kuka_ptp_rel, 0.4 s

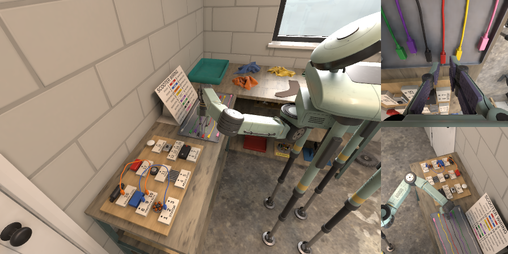R joints -41 111 92 106 77 102 29, 682 -24 62, -5 34 -94, -100 2 6, 20. Torso joints 582. Base. Camera 439 808 812, 28 -71 -64, -94 -33 -5

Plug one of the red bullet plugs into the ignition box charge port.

PTP_REL {A1 -0.43, A2 -1.31, A3 2.06, A4 3.18, A5 4.12, A6 -3.20, A7 -1.88}
